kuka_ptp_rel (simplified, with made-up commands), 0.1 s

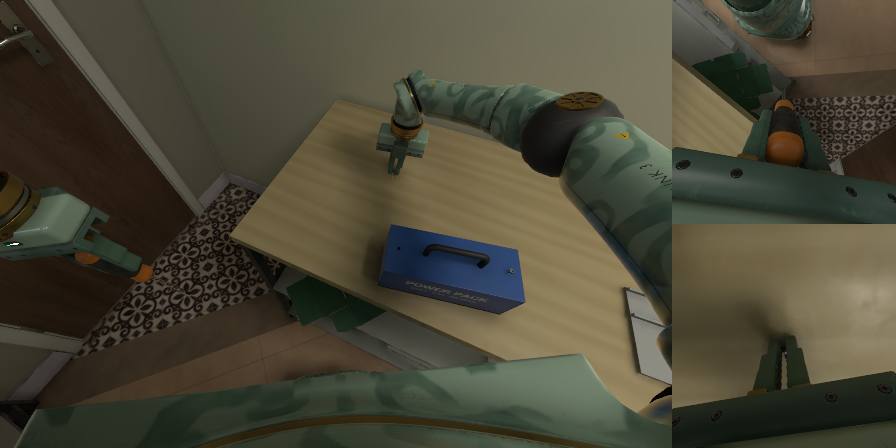R joints 88 16 -107 43 -106 82 24, 627 -206 13, 1 0 -100, -35 -94 0, 7. L joints 61 81 -49 139 -116 106 -162, 320 285 185, -1 -20 -98, 7 98 -20, 29. Torso joints 320. Base. Camera 143 -6 522, 54 -5 -84, -9 -100 0

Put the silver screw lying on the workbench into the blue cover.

R: PTP_REL {A1 -0.01, A2 -0.03, A3 0.00, A4 -0.06, A5 0.01, A6 0.01, A7 -0.04}
R: GRIP(0.0)
L: GRIP(0.0)
